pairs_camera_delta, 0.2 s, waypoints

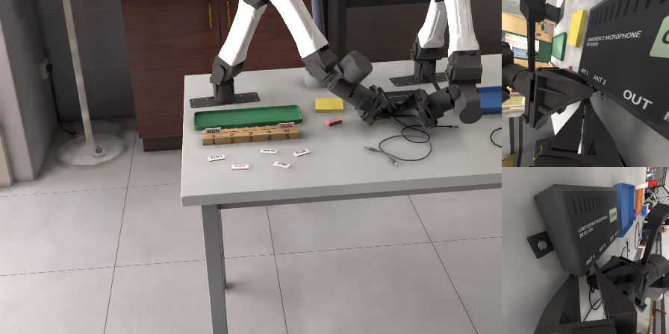R 370 -148 1967, 84 47 28, 55 -75 -37, 28. L 379 -143 1944, -87 40 28, 49 75 45, 3. Camera 1624, -5 -88 -48

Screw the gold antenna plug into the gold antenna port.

R: position x=-5 y=-3 z=-2 rotation rx=+0.5 ry=+5.9 rz=-11.3 | L: position x=+0 y=+0 z=+0 rotation rx=+0.0 ry=+0.0 rz=+0.0 grip=-3
